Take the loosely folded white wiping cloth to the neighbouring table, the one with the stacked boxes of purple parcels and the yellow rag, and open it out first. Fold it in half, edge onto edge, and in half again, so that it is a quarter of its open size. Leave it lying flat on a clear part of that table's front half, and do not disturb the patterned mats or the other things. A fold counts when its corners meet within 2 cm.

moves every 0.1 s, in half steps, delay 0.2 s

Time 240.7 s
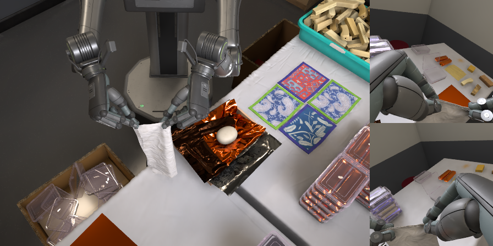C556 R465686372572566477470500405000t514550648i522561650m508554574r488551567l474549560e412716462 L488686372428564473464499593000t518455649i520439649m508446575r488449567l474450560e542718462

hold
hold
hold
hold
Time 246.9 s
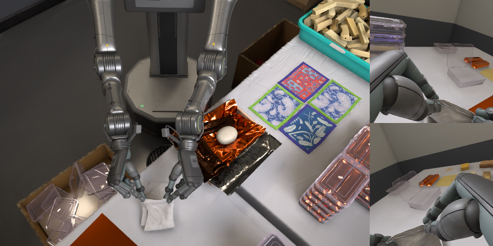C556 R468744340561557444446478419000t514550648i522560649m508554574r488551567l474549560e428739475 L490745340449569449443518580000t517455649i520440649m508446575r488449567l474450560e529731471

R502536544489492518500 L499534540502508474500
R502538544489494518500 L496534539502508474500
R503536541491494516500 L498532537502508476500
R502526531493496511500 L499522528502506482500
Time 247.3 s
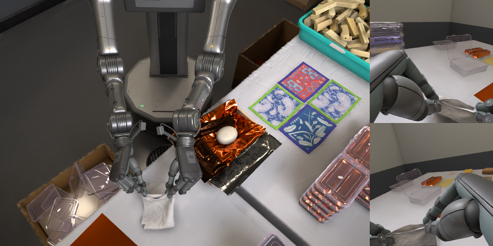C556 R468750347557559443453467418000t514550648i522560649m508554574r488551567l474549560e428748481 L490751346458576451450525583000t517455649i520440649m508446575r488449567l474450560e527738475

L499512517
hold
hold
hold
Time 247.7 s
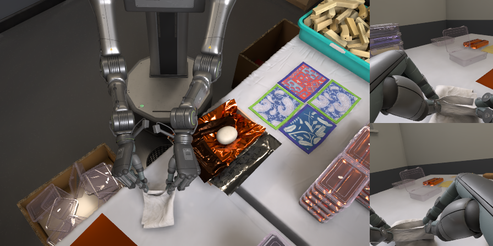C556 R468755351555560442456462419000t513550648i522560649m508554574r488551567l474549560e429752485 L490755350464581453455529585000t517455649i520440649m508446575r488449567l474450560e526740477

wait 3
R500496500 L502498499
hold
hold
L500496500
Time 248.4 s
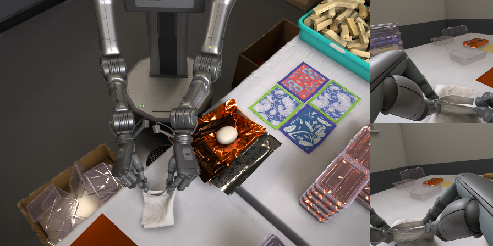C556 R468755351555560442457462418000t513550648i522560649m508554574r488551567l474549560e429752485 L490756350464581454455529585000t517455649i520440649m508446575r488449567l474450560e526740477

L501496502
hold
hold
hold
R501504510496496506500 L499502511499502490500
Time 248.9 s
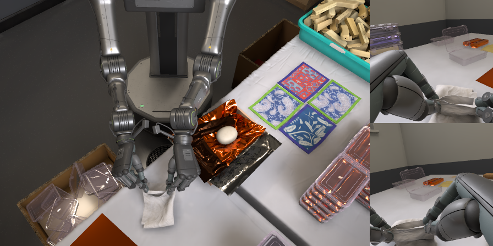C556 R469755351555561442457462418000t513550648i522560649m508554574r488551567l474549560e429752485 L490755349464581454455529585000t517455649i520440649m508446575r488449567l474450560e526740477

R504510518492494509500 L500508519499506484500
R505518526489492512500 L499514528499508477500
R504520530490490514500 L501516529501508477500
R505522532492490513500 L501518529501508477500
R503522533494492513500 L501520529501508478500
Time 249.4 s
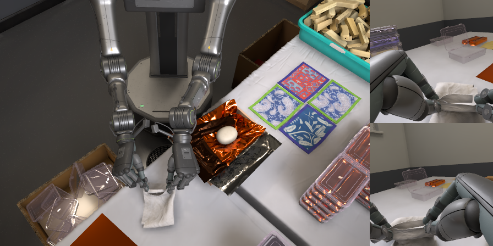C556 R469757354554561442461457419000t513550648i522560649m508554574r488551567l474549560e429755488 L490757352470584454460533586000t517455649i520440649m508446575r488449567l474450560e525743479

R503522533493492511500 L501520529501508478500
R502520531493492511500 L501516527500508481500
R501520527495492510500 L500516525501508483500
R502518525496494512500 L499516523501508483500
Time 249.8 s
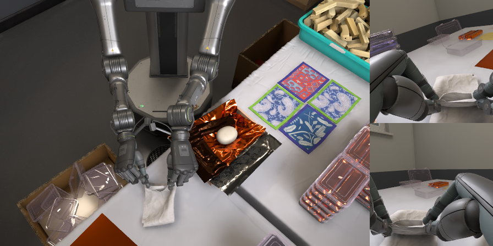C556 R469760358552562442468451419000t513550648i522560649m508554574r488551567l474549560e429758492 L491760356477587456468536587000t517455649i520440649m508446575r488449567l474450560e523746482

R499518523496494512500 L499516522501508483500
R501516523497494509500 L499516522501506485500
R499510517498496507500 L499510515501504489500
hold
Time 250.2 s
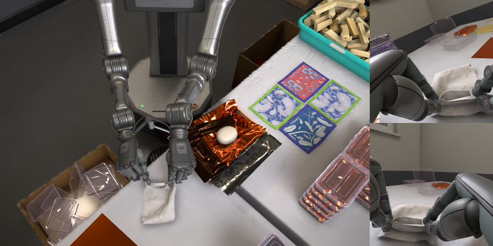C556 R470764362551564442474447419000t513550648i522560649m508554574r488551567l474549560e429762495 L491764360484589457475539589000t517455649i520440649m508446575r488449567l474450560e522749485

L501500504
hold
hold
hold
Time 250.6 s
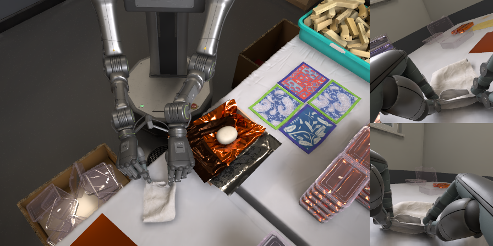C556 R470766364550565442477446419000t513550648i522560649m508554574r488551567l474549560e429763497 L491765361487590457479539589000t517455649i520440649m508446575r488449567l474450560e521750486

hold
R497476492505502490500 L503474497502496512500
R495454485511502482500 L503452491503492527500
R494434481517504475500 L504432486504488537500
R494428481520504472500 L504428486505486540500
R495422485520504472500 L502424489505488540500
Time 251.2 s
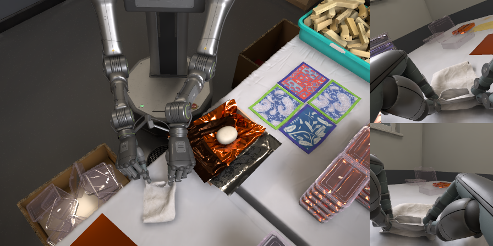C556 R469762362553564444473450418000t513550648i522560649m508554574r488551567l474549560e427761494 L491761360481589458473537589000t517455649i520440649m508446575r488449567l474450560e523748484

R494418489520504472500 L502418493506488538500
R494410494519504475500 L501412496506490538500
R492406496519502475500 L500406500508492535500
R491402499517502475500 L500402500508494531500
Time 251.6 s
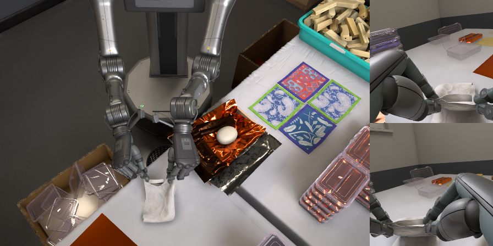C556 R469751360561561449465463414000t513550648i522560649m508554574r488551567l474549560e425756489 L491751358467585458461528588000t517455649i520440649m508446575r488449567l474450560e526745480

R491402499518502477500 L501398502507496527500
R492402503516500480500 L499396503508498525500
R492400503515500482500 L499398504507500521500
R494402506516498484500 L498400507508502518500
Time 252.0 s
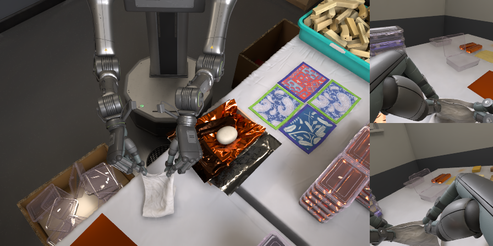C556 R468736359568557455460477411000t513550648i522560649m508554574r488551567l474549560e422750483 L490736358453579460453516587000t517455649i520440649m508446575r488449567l474450560e529738475

R492404509514496485500 L498402511507504515500
R492408513513494487500 L497404516508508512500
R493412517511494490500 L496406520507510508500
R492414522508492493500 L495408523506512504500
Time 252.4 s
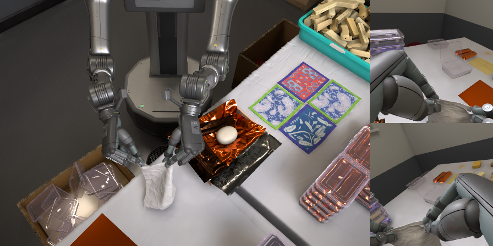C556 R467719360575553461459491409000t513550648i522560649m508554574r488551567l474549560e417740474 L489718359444574464452507588000t517455649i520440649m508446575r488449567l474450560e533728468

R493416523506490494500 L496410525505514503500
R492416526504490494500 L494410527504514501500
R494416525503488497500 L493410528504516499500
R492420526503488497500 L494414527503516497500
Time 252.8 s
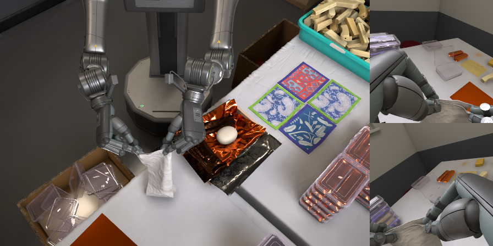C556 R466707363578552466462496408000t513550648i522560649m508554574r488551567l474549560e413734471 L488705362440574469457503590000t517455649i520440649m508446575r488449567l474450560e535721465

R494422525501486497500 L494418527503516495500
R492430526502486499500 L494424527503516495500
R494434525500486500500 L494430527502516493500
R494442527502488499500 L493436528502516493500
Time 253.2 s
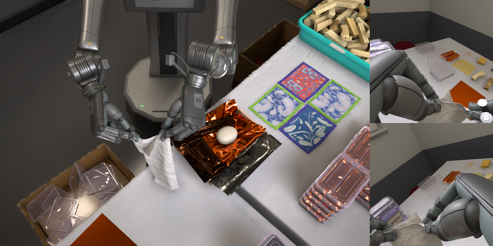C556 R464694367581551471468499405000t513550648i522560649m508554574r488551567l474549560e409727467 L487691366439575476465501594000t517455649i520440649m508446575r488449567l474450560e537712461

R494444527502488499500 L493440528502518493500
R494448527500488500500 L495442529502516493500
R494448527500486500500 L495442529502516493500
R494448527498486501500 L493444530500516494500
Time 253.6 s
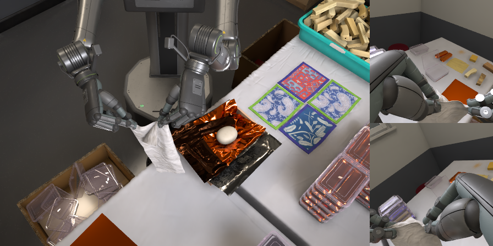C556 R464685371583551478474499403000t513550648i522560649m508554574r488551567l474549560e405721465 L486681371440578482473501596000t517455649i520440649m508446575r488449567l474450560e538703458

R494450525498488501500 L494446527500516494500
R496464520500490500500 L496462520
hold
R500490506 L500492506
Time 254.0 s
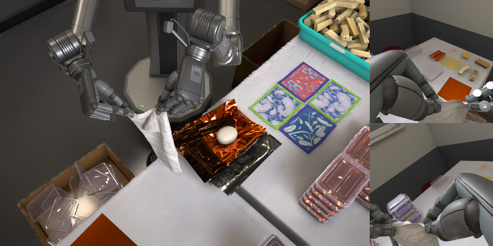C556 R462677375584551483481499402000t513550648i522560649m508554574r488551567l474549560e401715463 L484672375441580488482502598000t517455649i520440649m508446575r488449567l474450560e539696456

hold
hold
L501496504
hold
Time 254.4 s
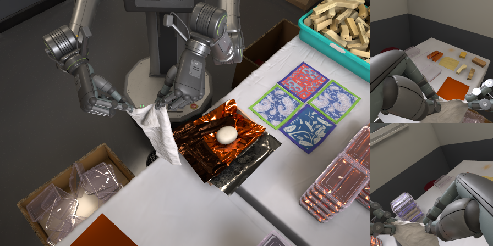C556 R462674376585551486484499401000t513550648i522560649m508554574r488551567l474549560e400713462 L484670376442581490485502599000t517455649i520440649m508446575r488449567l474450560e539693456

hold
R503498503
hold
hold
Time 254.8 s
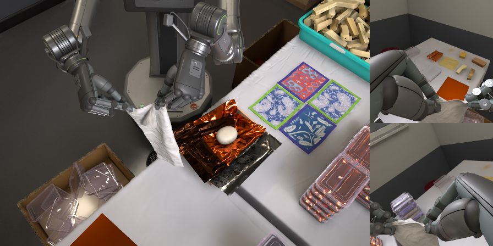C556 R462674377585551486484499401000t513550648i522560649m508554574r488551567l474549560e400713462 L484670376442581489485502599000t517455649i520440649m508446575r488449567l474450560e539693456

hold
hold
hold
hold
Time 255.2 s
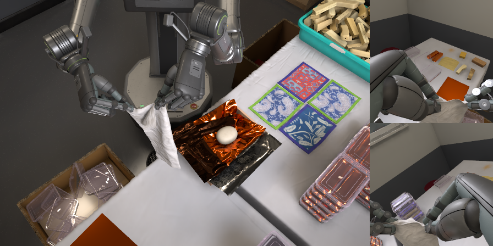C556 R462674377585551486484499401000t513550648i522560649m508554574r488551567l474549560e400713462 L484670376442581489485502599000t517455649i520440649m508446575r488449567l474450560e539693456

hold
hold
hold
hold
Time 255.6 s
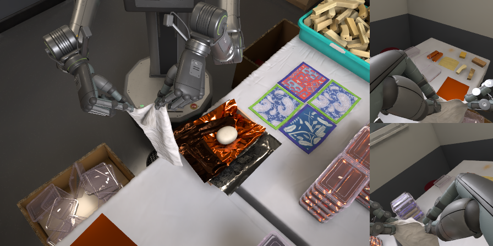C556 R462674377585551486484499401000t513550648i522560649m508554574r488551567l474549560e400713462 L484670376442581489485502599000t517455649i520440649m508446575r488449567l474450560e539693456

hold
hold
hold
hold
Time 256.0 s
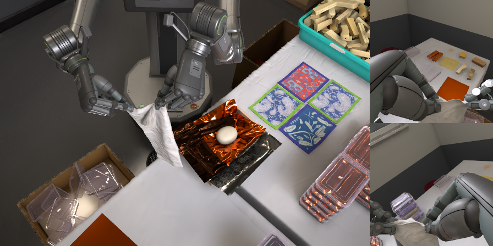C556 R462674377585551486484499401000t513550648i522560649m508554574r488551567l474549560e400713462 L484670376442581489485502599000t517455649i520440649m508446575r488449567l474450560e539693456

hold
hold
R498498494498498501500 L495500504500494500500
R493498485498494501500 L489500506502486499500
R489500480500492500500 L484500508502480499500
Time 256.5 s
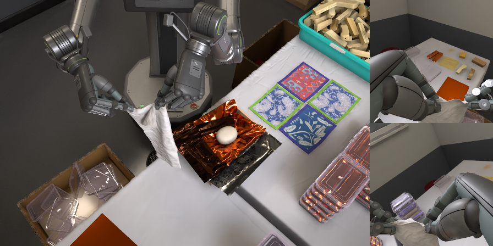C556 R462674377585551486484499401000t513550648i522560649m508554574r488551567l474549560e400713462 L484670376442581489485502599000t517455649i520440649m508446575r488449567l474450560e539693456

R485500480500492500500 L483500506502478499500
R485500482500492500500 L481500506502480499500
R485500482500494500500 L482500504502480499500
R487502481499494498500 L482500504502480499500
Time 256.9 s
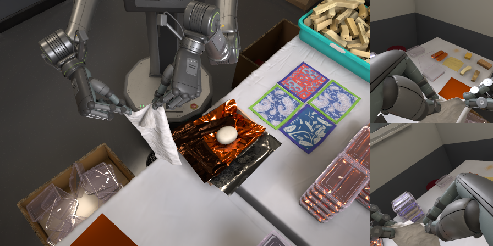C556 R461675374585551489488499401000t513551648i522560649m508554574r488551567l474549560e399711462 L482670377443581485476501597000t517455649i520440649m508446575r488449567l474450560e535694457

R487502481499494498500 L482502504502480499500
R487502481 L484502503500480500500
R488502483499496498500 L484502503501482502500
R490500489 L491500503500486500500
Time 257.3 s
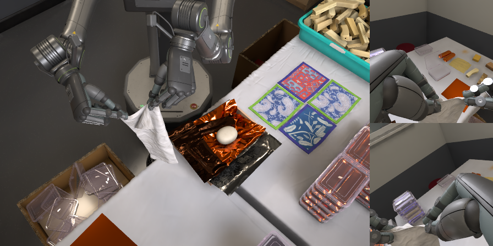C556 R459675370586550492492499400000t513551648i522560649m508554574r488551567l474549560e397708461 L479671377445581480465500594000t517455649i520440649m508446575r488449567l474450560e529694457

hold
L499498504
hold
hold
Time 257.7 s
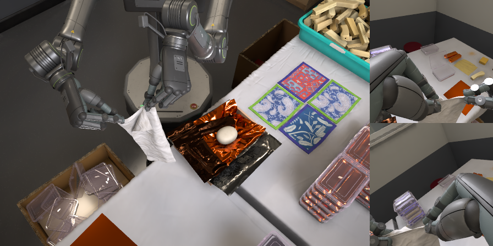C556 R456676368587549494494499400000t513551648i522560649m508554574r488551567l474549560e396706461 L477671376447581475457500590000t517455649i520440649m508446575r488449567l474450560e525695458

R503498503
hold
hold
hold
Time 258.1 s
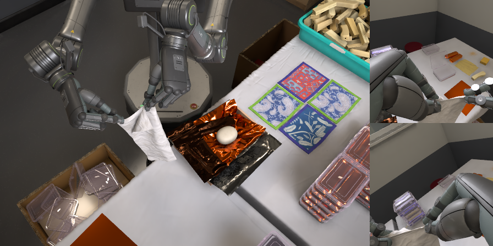C556 R457676368587549494493499400000t513551648i522560649m508554574r488551567l474549560e396706461 L477671376447581475457500590000t517455649i520440649m508446575r488449567l474450560e524695458

hold
hold
hold
hold
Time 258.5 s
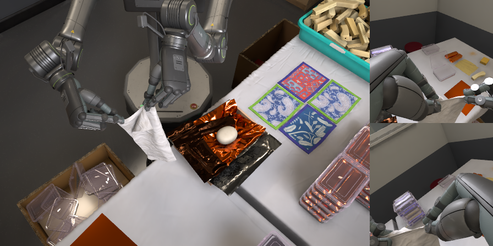C556 R457676368587549494493499400000t513551648i522560649m508554574r488551567l474549560e396706461 L477671376447581475457500590000t517455649i520440649m508446575r488449567l474450560e524695458

hold
R497516499501500502500 L497518499501500502500
R492536494501502502500 L492540494501498502500
R487556492501504502500 L488558489
R484562491503506501500 L487564487503498503500
R487562492503508501500 L489562485503498503500
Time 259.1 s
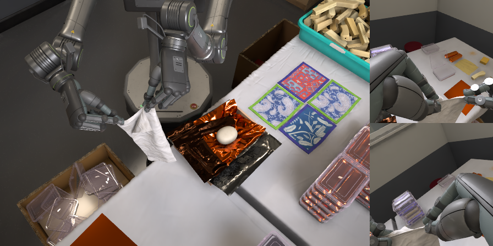C556 R456678367586550494493499400000t513551648i522560649m508554574r488551567l474549560e396707461 L476673376447581475457499590000t517455649i520440649m508446575r488449567l474450560e524697459

R489558491503508501500 L490560484503496503500
R491554486503510501500 L493552479501496504500
R492548482503512501500 L495548474499496503500
R495542474501514502500 L499542466497494503500
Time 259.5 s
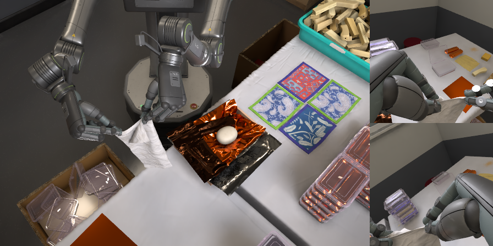C556 R453688365586551491489500401000t513551648i522560649m508554574r488551567l474549560e396714464 L474684373446581476456497590000t517455649i520440649m508446575r488449567l474450560e522703461

R499536471500514500500 L502536461495494504500
R500530468500514500500 L503530459494492506500
R501528466499516498500 L505528458494492506500
R502526463499516498500 L506526456494492506500
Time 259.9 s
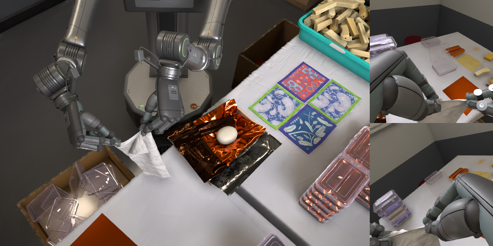C556 R452697360585551485482501402000t513550648i522560649m508554574r488551567l474549560e398718465 L473692367445579474453497588000t517455649i520440649m508446575r488449567l474450560e522706462

R504524463497518499500 L506526456494492506500
R504520461497518499500 L507524453494492506500
R504518461497518499500 L507520453492492507500
R506516460499518498500 L507518453492492507500
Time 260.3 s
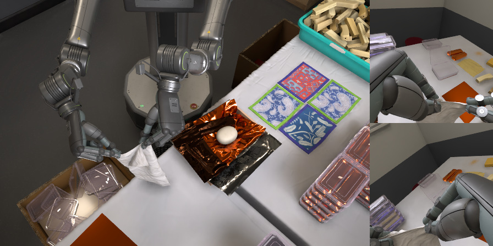C556 R452701354584550479475501403000t513550648i522560649m508554574r488551567l474549560e400719464 L473696360444577469450498587000t517455649i520440649m508446575r488449567l474450560e522707462

R508518461499518498500 L507518453492490507500
R508516461497518499500 L507518453490490508500
R506518460497516499500 L507518453490492508500
R506516460497516499500 L507518451488492508500
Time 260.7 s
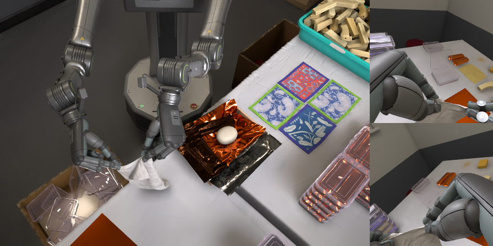C556 R453704347582549470465501406000t513550648i522560649m508554574r488551567l474549560e404718464 L474700352443574464446499584000t517455649i520440649m508446575r488449567l474450560e522705461

R507516459497516499500 L507516453488492508500
R507516459496518499500 L507518453486492509500
R506514462496516499500 L509516457486494509500
R506510475496512501500 L507512470490496508500
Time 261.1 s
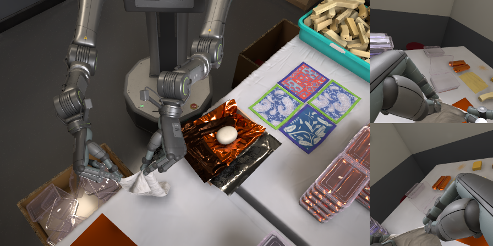C556 R453707340580548463457500409000t513550648i522560649m508554574r488551567l474549560e409716462 L475703343441569458443501582000t517455649i520440649m508446575r488449567l474450560e522703461

R504502488498508501500 L506504485
hold
hold
hold
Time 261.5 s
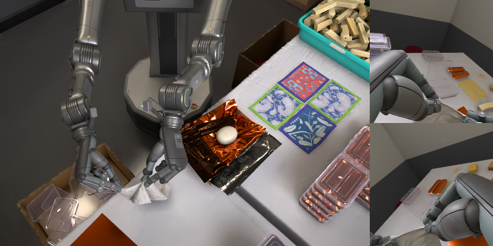C556 R454709334577547456451499413000t513550648i522560649m508554574r488551567l474549560e412714461 L476706336440564453441503580000t517455649i520440649m508446575r488449567l474450560e522701460

hold
hold
hold
hold
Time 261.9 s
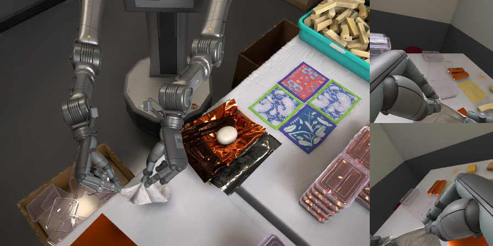C556 R454709334576547456450499413000t513550648i522560649m508554574r488551567l474549560e413714461 L476706336440564452440504580000t517455649i520440649m508446575r488449567l474450560e522701460

hold
hold
hold
hold
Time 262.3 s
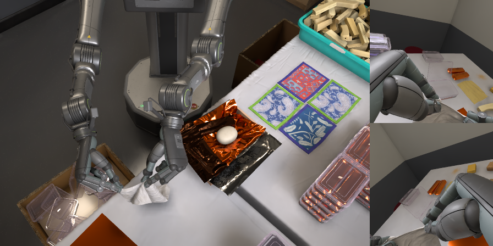C556 R454709334576547456450499413000t513550648i522560649m508554574r488551567l474549560e413714461 L476706336440564452440504580000t517455649i520440649m508446575r488449567l474450560e522701460

R505510496500504500500 L507512496499496503500
R511524490502508499500 L511528490496494508500
R517536488502512499500 L517544482495492510500
R519540487502512499500 L521550480495490510500
R518540492503512501500 L521550482495490510500
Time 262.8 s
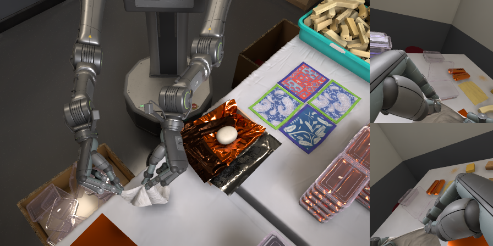C556 R455713332575547454448500415000t513550648i522560649m508554574r488551567l474549560e415714461 L477709334439562450438503579000t517455649i520440649m508446575r488449567l474450560e523702460

R516540492503512501500 L520548485495492510500
R518540496503512501500 L519548487495494510500
R520540497503510501500 L521548489495494510500
R521540499502510499500 L522548490495494510500
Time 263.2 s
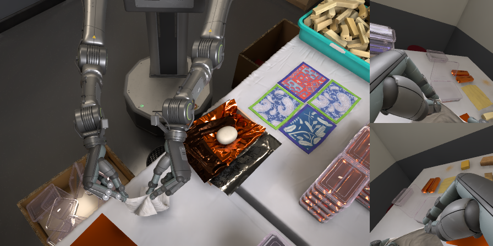C556 R458720330572548450442501418000t513550648i522560649m508554574r488551567l474549560e419715462 L480717330438557446435501576000t517455649i520440649m508446575r488449567l474450560e523705461

R521540499502508499500 L523548494494494508500
R522540501502508499500 L521548495494494508500
R520536502503506501500 L522546497494496508500
R516524503 L515532499496496506500
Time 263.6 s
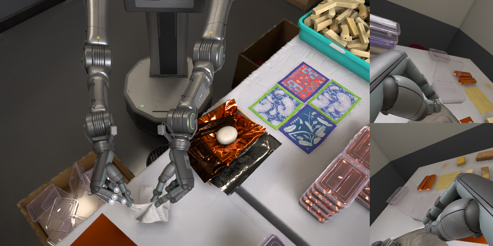C556 R461727329569548447438502421000t513550648i522560649m508554574r488551567l474549560e423716462 L483725328437552442432500574000t517455649i520440649m508446575r488449567l474450560e524707461

L509516503497498503500
R502502506500502500500 L504502507
hold
hold
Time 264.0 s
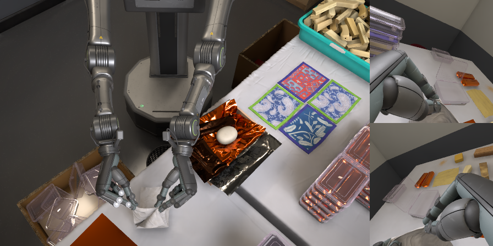C556 R463730328568549446437502422000t513550648i522560649m508554574r488551567l474549560e425716462 L485730327437549440431500573000t517455649i520440649m508446575r488449567l474450560e525708461

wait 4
R501496504
hold
R502500506499498503500 L501500510499500498500
R503514516492494509500 L502514518500504487500
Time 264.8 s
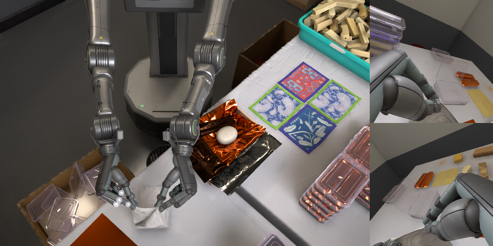C556 R462730329568549446437502423000t513550648i522560649m508554574r488551567l474549560e425716463 L485730327437549440431500573000t517455649i520440649m508446575r488449567l474450560e525709462

R506530525489490516500 L504530530502506476500
R507544533484486522500 L504542537502510468500
R508550537483486525500 L503546541502510463500
R508552542483486525500 L503548541502512463500
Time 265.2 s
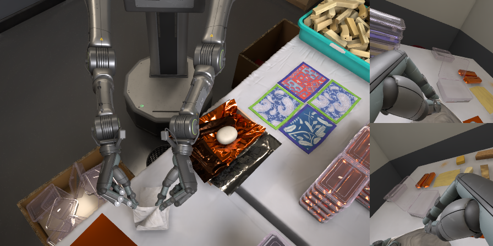C556 R463734331567551446440494420000t513550648i522560649m508554574r488551567l474549560e425722465 L486734330441556442434506575000t517455649i520440649m508446575r488449567l474450560e525714463

R510550543483486525500 L503548541502512463500
R509548546485488524500 L503546541500512464500
R509546546485488524500 L504544543501512466500
R509546546485488524500 L502542544503512465500
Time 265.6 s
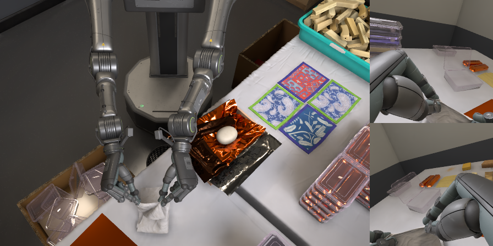C556 R464743337563556446448479417000t513550648i522559649m508554574r488551567l474549560e424734471 L486743336450568447441518579000t517455649i520440649m508446575r488449567l474450560e525724467

R509544546486488522500 L502540544504510467500
R509542546488490521500 L502538544504510467500
R506538544487490519500 L501538542502510470500
R508536542487492519500 L501536540502512470500
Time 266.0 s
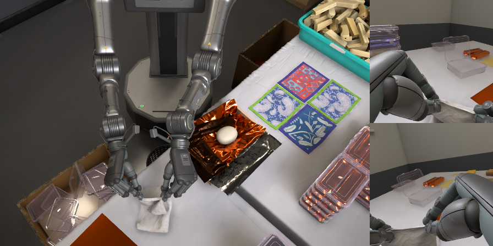C556 R465751344559559446457466416000t513551648i522559649m508554574r488551567l474549560e424744478 L487750343461578451450527582000t517455649i520440649m508446575r488449567l474450560e524732472

R507536540489492516500 L502534537503512472500
R506532538491492516500 L504532537503510472500
R506530536491494516500 L501528534502510474500
R505526534490494514500 L501526534502510476500
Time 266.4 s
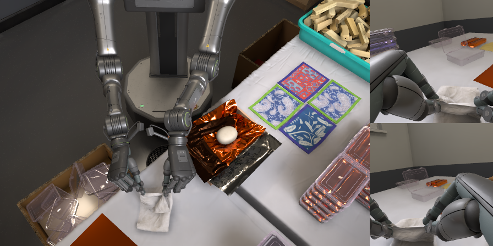C556 R466756350556561444464458417000t512551648i522559649m508554574r488551567l474549560e425750483 L488756348470584454460533585000t517455649i520440649m508446575r488449567l474450560e523737475

R505526534492494513500t507516495 L499524530501510478500
R504522530492494513500 L501522529502508480500
R503522528492496513500 L501522527502508480500
R503520527491496511500 L500518525502508480500
